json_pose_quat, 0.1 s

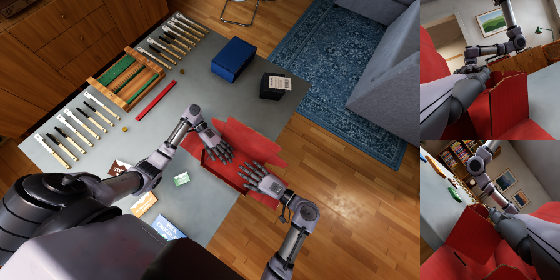R 361 -104 798, 23 51 -83, -8 86 50, 30, tips 56 104 74, 30 144 97, 5 153 102, -20 142 102, -44 122 85. L 354 108 775, -34 -45 -83, 7 87 -50, 29, tips 56 -104 74, 30 -143 97, 5 -153 102, -20 -145 97, -44 -122 85. Base. Camera 204 29 1523, 26 17 -95, 55 -84 0
{"right": {"position": [0.361, -0.104, 0.798], "rotation": [0.121, -0.010, 0.957, 0.264], "gripper": 0.030, "thumb": [0.056, 0.104, 0.074], "index": [0.030, 0.144, 0.097], "middle": [0.005, 0.153, 0.102], "ring": [-0.020, 0.142, 0.102], "little": [-0.044, 0.122, 0.085]}, "left": {"position": [0.354, 0.108, 0.775], "rotation": [0.160, -0.079, -0.952, 0.247], "gripper": 0.029, "thumb": [0.056, -0.104, 0.074], "index": [0.030, -0.143, 0.097], "middle": [0.005, -0.153, 0.102], "ring": [-0.020, -0.145, 0.097], "little": [-0.044, -0.122, 0.085]}, "base": [0.000, 0.000, 0.000]}

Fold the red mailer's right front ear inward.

{"right": {"position": [0.363, -0.103, 0.787], "rotation": [0.120, -0.010, 0.957, 0.264], "gripper": 0.031, "thumb": [0.056, 0.103, 0.074], "index": [0.031, 0.144, 0.097], "ring": [-0.020, 0.144, 0.098]}, "left": {"position": [0.351, 0.106, 0.771], "rotation": [0.178, -0.078, -0.949, 0.249], "gripper": 0.030, "index": [0.030, -0.144, 0.097]}}
